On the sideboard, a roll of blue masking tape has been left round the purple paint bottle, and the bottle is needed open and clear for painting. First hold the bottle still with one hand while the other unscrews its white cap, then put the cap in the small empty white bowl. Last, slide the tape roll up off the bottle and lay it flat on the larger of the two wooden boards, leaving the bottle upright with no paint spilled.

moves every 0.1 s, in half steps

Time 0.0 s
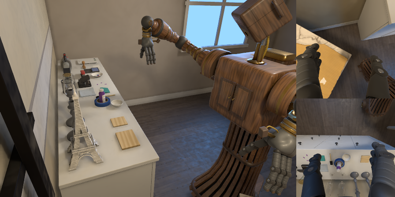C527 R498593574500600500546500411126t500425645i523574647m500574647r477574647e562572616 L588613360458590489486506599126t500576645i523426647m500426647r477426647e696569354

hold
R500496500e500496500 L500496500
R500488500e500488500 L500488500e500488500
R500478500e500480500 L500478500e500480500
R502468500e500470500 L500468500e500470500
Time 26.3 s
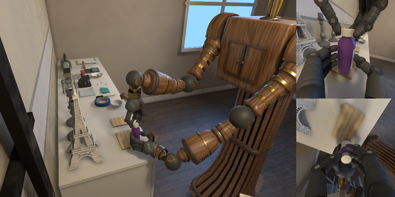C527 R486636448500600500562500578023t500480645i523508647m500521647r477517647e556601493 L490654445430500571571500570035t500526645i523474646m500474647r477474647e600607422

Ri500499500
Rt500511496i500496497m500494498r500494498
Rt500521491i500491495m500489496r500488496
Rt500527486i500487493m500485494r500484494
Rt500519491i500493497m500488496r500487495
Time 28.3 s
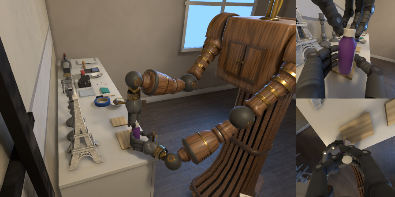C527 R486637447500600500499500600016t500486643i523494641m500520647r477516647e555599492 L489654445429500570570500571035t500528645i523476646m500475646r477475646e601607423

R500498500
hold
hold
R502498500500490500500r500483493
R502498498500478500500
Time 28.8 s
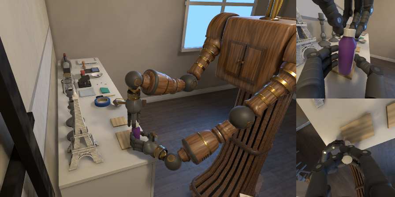C527 R486637447501600500493500600016t500486643i523494641m500519647r477516647e555599492 L490654445429500571571500571035t500528645i523476646m500475646r477475646e600607423

R502498496500466502500
R502498496500458502500
R504498498500462500500
R502498498498474500500
R502498500498488500500
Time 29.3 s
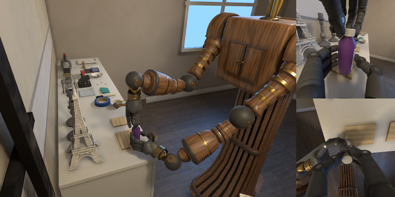C527 R486637446500600500464500593016t500486643i523494641m500519647r477516647e556599491 L490654445430500571571500570035t500528645i523475646m500475646r477475646e600607423

hold
hold
hold
R502498498500488500500
R502498498500472500500
R504498498500454500500
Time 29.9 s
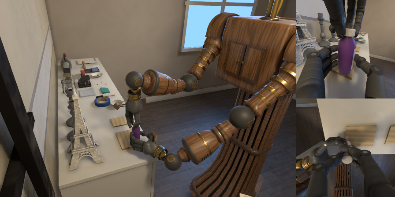C527 R486636446500600500454500589016t500486643i523494641m500519647r477516647e556599491 L490654445430500571571500570035t500528645i523475646m500475646r477475646e600607423

R504498496500442500500t500520490m500483493r500482492 Lt500470488i500514496r500515496
R504498498498448500500
R504498498498464500500t500516493m500487496r500486495
R502498500500482500500t500505498m500496499r500495499
Rt500499500i500501500m500501500r500501500
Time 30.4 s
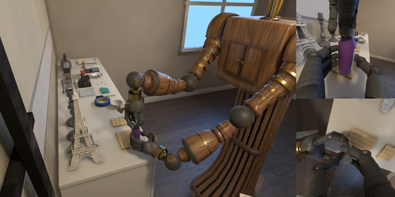C527 R487636445500600500424500565017t500485644i523494641m500520647r477517647e556599491 L490654445430500571571500570035t500528645i523475646m500475646r477475646e600607423

Rt500498500i500502500m500502500r500502500
Rt500497500i500504501m500503500r500503500
Rt500496500i500505501m500504500r500504500
Rt500491501i500521504m500508500r500508500
Ri500522504m500505499r500507499
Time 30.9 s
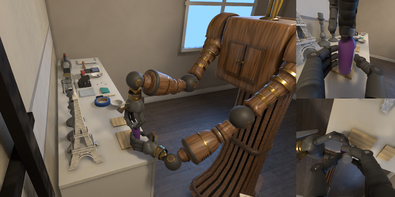C527 R487636445501600500424500565027t500480644i523501642m500525647r477522647e556599491 L490654445430500571571500570035t500528645i523475646m500475646r477475646e600607423

Rt500495501i500520504m500501500r500503500
Ri500513503m500497500
R502498500500504500500t500499500r500499500
R500498502500518500500i500504501
R500498502500538500500t500499500i500502500
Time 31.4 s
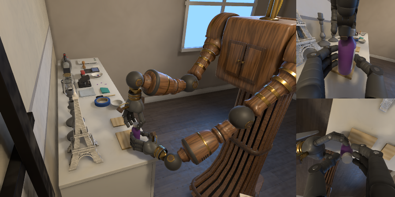C527 R487636445501600500426500567032t500475645i523522647m500525647r477525647e556599491 L490654445430500571571500570035t500528645i523475646m500475646r477475646e600607423

R498496506500564500500i500502500
R496496508500588500500
R496496508500598500500
R498496508500602500500
R500496508500602500500
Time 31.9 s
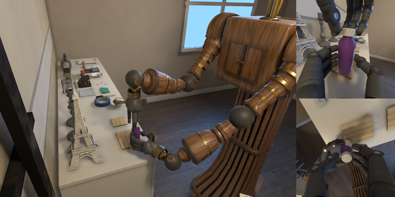C527 R486635447500600500500500600032t500475645i523524647m500524647r477524647e556599492 L490654445430500571571500570035t500528645i523475646m500475646r477475646e600607423

R502498508500600500500
R502498506500582500500
R502498504500558500500t500502500i500498500m500498500r500498500
R502498502500534500500t500505500i500495500m500495500r500495500
Rr500495500
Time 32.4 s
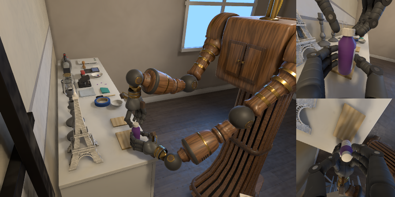C527 R486635448500600500562500579029t500476645i523523647m500523647r477523647e556600493 L490654445430500571571500570035t500528645i523475646m500475646r477475646e600607423

Rt500505500i500495500m500495500r500495500
Rt500505500i500495500m500499500r500495500
Rt500501500i500499500m500499500r500499500
Rt500508497i500496498m500495498r500496498
Rt500511496i500496498m500492498r500495498
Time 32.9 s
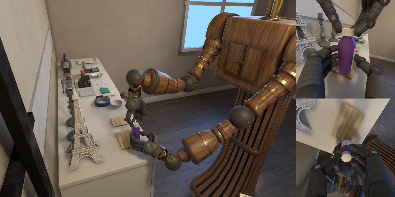C527 R487635448500600500562500578023t500480645i523517647m500521647r477518647e556600493 L490654445430500571571500570035t500528645i523475646m500475646r477475646e600607423

Rt500510496r500496498
R500498500500488500500t500511496i500496499m500490497r500495499
R500498500500470500500t500512495i500496499m500489496r500494498
R500498498500444500500t500515494i500495499m500487496r500492498
R500498494500418500500r500493498
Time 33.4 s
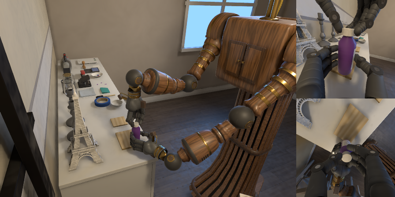C527 R486635448500600500549500587020t500483644i523512644m500520647r477515646e556600493 L490654445430500571571500570035t500528645i523475646m500475646r477475646e600607423

R500498494500402500500
R502498494500398502500t500513495
R504498494500400502500t500514495m500486496
R504498494500400500500t500511496i500501500m500488496r500494498
R506498496500400500500t500513495m500487496r500493498
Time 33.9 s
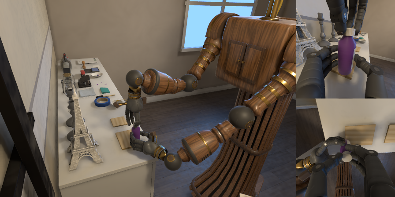C527 R487635446500600500451500587019t500484644i523509644m500521647r477515646e556599491 L490654445430500571571500570035t500528645i523475646m500475646r477475646e600607423

R506498496500400500500i500499500m500486496
R506498496500398500500t500509497i500502501m500488497r500495499
R508498498500398500500t500508497m500489497
R508498500500400500500t500507497i500503501r500496498
R508498502500400500500t500507497
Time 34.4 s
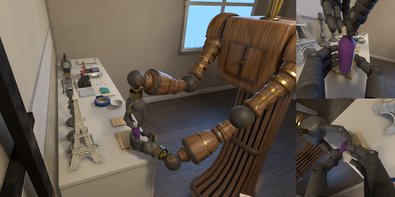C527 R488635445500600500402500520020t500483644i523510644m500520647r477515646e557600491 L490654445430500571571500570035t500527645i523475646m500475646r477475646e600607423

R508498502500398500500m500490497
R506498502500398500500r500497499 Lt500470487i500515495m500514496r500514496
R506498504500400500500t500512495i500499499m500489496r500495498
R506498506500400500500t500511496i500499500r500496499
R504498506500400500500
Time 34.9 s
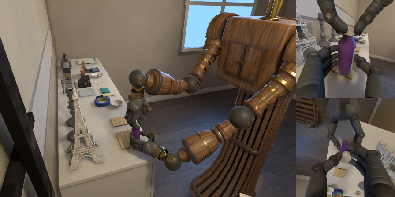C527 R490635446500600500428500431020t500483644i523511644m500520647r477515646e559601491 L490654445430500571571500570035t500527645i523475646m500475646r477475646e600607423

R502498508500400500500t500513495i500498500m500488496r500494498
R502498508500398500500t500515494i500497499m500487496r500492498
R500498506500398500500
R498498506500400500500
R498498506500400502500t500513495r500493498
